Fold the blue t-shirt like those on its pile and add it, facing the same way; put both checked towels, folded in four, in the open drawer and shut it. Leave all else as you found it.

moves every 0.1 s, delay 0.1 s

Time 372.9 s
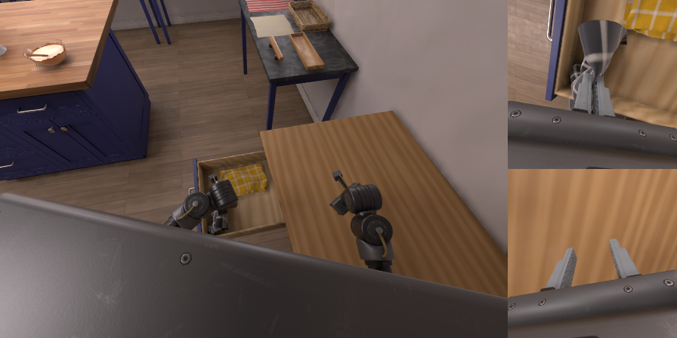C560 R579674317514593535575467557050e579640222 L465693315476596513595520522005e417639259 E512560

L515512504
L509507502
hold
hold
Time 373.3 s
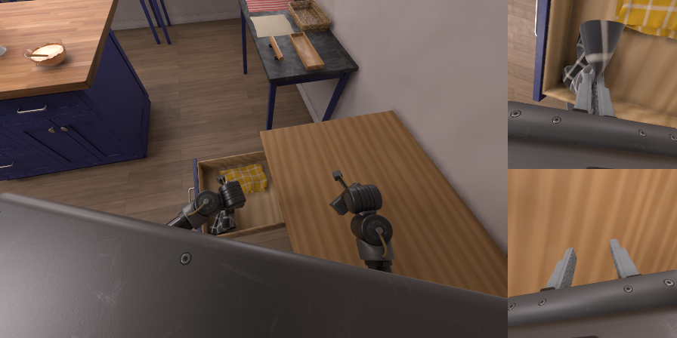C560 R579674317514593535575467557050e578640222 L468696316477596513595520522005e420639262 E511560

hold
L500500500
hold
hold
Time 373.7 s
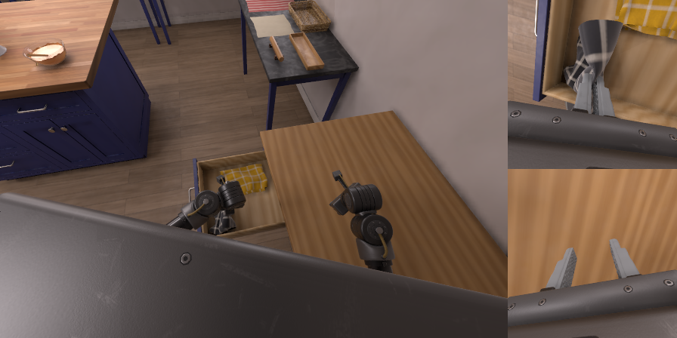C560 R579674317514593535575467557050e578640222 L469696316477596513595520522005e420639263 E512560

hold
hold
hold
hold
hold
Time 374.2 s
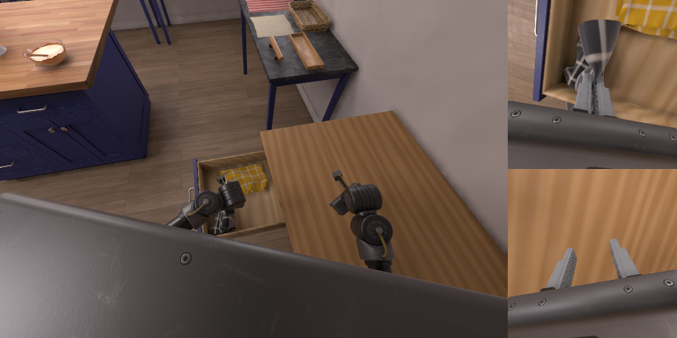C560 R579674317514593535575467557050e579640222 L469696316477596513595520522005e420639263 E512560

hold
hold
hold
hold
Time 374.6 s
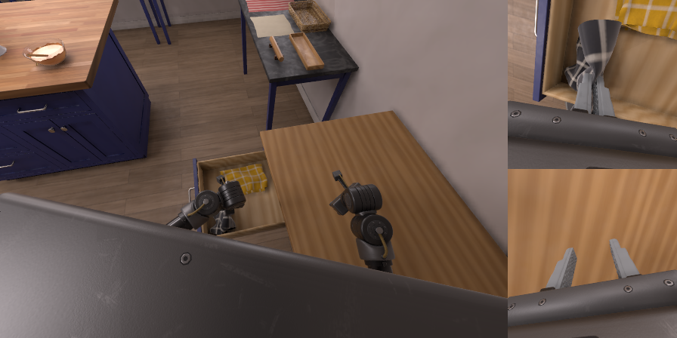C560 R579674317514593535575467557050e579640222 L468696316477596513595520522005e420639263 E512560

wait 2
L511507503499500500500
L522514505498500499500
L526516506
L525515506499500498500
